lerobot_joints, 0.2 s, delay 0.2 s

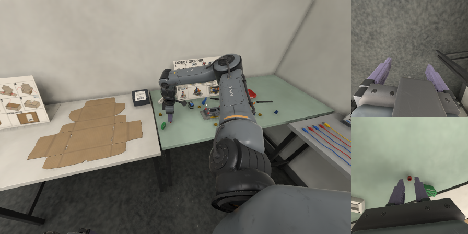R joints 28 107 -52 89 -67 15 76, 267 -696 843, 0 0 -100, -9 100 0, 28. L joints 27 -12 -37 83 18 -113 22, 487 -49 775, 0 0 -100, 0 -100 0, 94. Torso joints 310. Base. Head -84 44. Camera 169 -82 1447, 8 -72 -69, -99 -10 0
{"right_j1.pos": 27.5, "right_j2.pos": 106.9, "right_j3.pos": -52.3, "right_j4.pos": 89.3, "right_j5.pos": -66.6, "right_j6.pos": 15.1, "right_j7.pos": 75.9, "right_grip.pos": 30, "left_j1.pos": 27.3, "left_j2.pos": -12.5, "left_j3.pos": -37.1, "left_j4.pos": 83.4, "left_j5.pos": 18.0, "left_j6.pos": -113.5, "left_j7.pos": 21.7, "left_grip.pos": 100, "t1.pos": 309.7, "forward.pos": 0.0, "left.pos": 0.0, "turn_left.pos": 0.0, "pan.pos": -84.0, "tilt.pos": 43.9}

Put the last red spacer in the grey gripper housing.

{"right_j1.pos": 26.8, "right_j2.pos": 104.7, "right_j3.pos": -54.5, "right_j4.pos": 88.1, "right_j5.pos": -63.5, "right_j6.pos": 13.9, "right_j7.pos": 76.1, "right_grip.pos": 30, "left_j1.pos": 27.3, "left_j2.pos": -12.5, "left_j3.pos": -37.1, "left_j4.pos": 83.4, "left_j5.pos": 18.0, "left_j6.pos": -113.5, "left_j7.pos": 21.7, "left_grip.pos": 100, "t1.pos": 309.8, "forward.pos": -0.1, "left.pos": 0.0, "turn_left.pos": 0.0, "pan.pos": -84.0, "tilt.pos": 43.9}
